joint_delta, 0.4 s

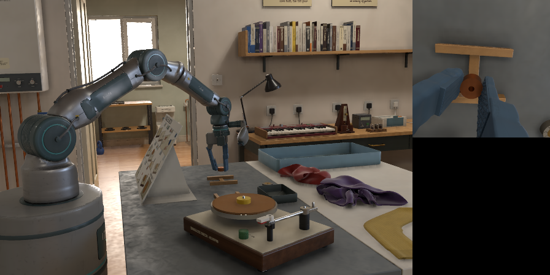R joints -35 56 66 -3 56 141, 621 397 57, 6 -2 -100, 97 -25 6, 24. Torso joints 152. Base. Camera 278 -1240 460, 16 97 -16, 99 -17 -3

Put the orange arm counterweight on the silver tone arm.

R505487511499503500496 B500500500
